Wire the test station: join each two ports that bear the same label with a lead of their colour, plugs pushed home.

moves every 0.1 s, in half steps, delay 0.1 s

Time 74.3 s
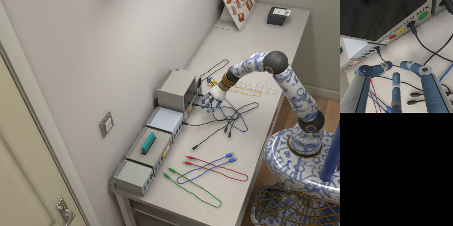C545 R516837593446584493583555512021t500481647i516509647m484509646e583731545

R477504427504468486500
R477506427505466488500
R479510429505466488500
R477514430505466488500
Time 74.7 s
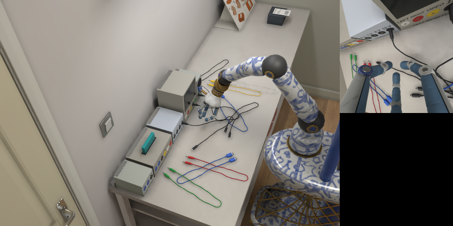C545 R511838577458589483583545534021t500481647i516509647m484509646e580732539

R477520430507466486500
R477526433508468488500
R479532439507470489500
R483536452506476492500
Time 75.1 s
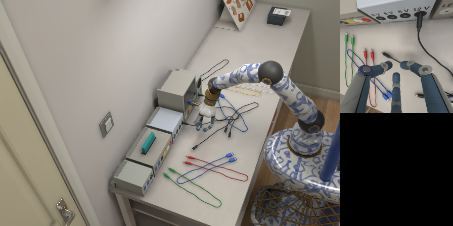C545 R507842562472594479575535556021t500481647i516509647m484509646e575735533

R486538468505484496500e472524482
R493524485502492499500
hold
hold
